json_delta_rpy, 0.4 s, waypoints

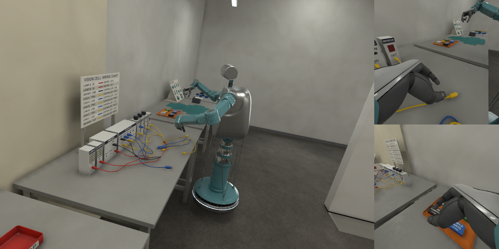R 516 -402 233, -22 63 -75, 94 34 0, 11, tips 15 28 124, 15 66 125, 6 43 74. L 383 248 68, -39 -54 -74, -81 58 0, 12, tips 15 -28 124, 15 -66 125, 7 -44 75. Base. Camera 50 1962 694, 16 -94 -31, -97 -22 14

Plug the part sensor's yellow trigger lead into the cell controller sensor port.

{"right": {"position": {"x": 0.1, "y": 0.0, "z": -0.1}, "thumb": {"thumb_x": 0.3, "thumb_y": 0.6, "thumb_z": -0.2}, "index": {"index_x": -0.4, "index_y": -0.4, "index_z": -0.2}, "middle": {"middle_x": -0.4, "middle_y": 0.3, "middle_z": -0.4}}, "left": {"position": {"x": -6.0, "y": -5.8, "z": -13.7}, "rotation": {"roll": 0.0, "pitch": 0.0, "yaw": -1.5}, "thumb": {"thumb_x": 0.3, "thumb_y": 0.6, "thumb_z": 0.5}, "index": {"index_x": -0.1, "index_y": 0.2, "index_z": 0.0}, "middle": {"middle_x": 0.0, "middle_y": -0.1, "middle_z": 0.2}}}
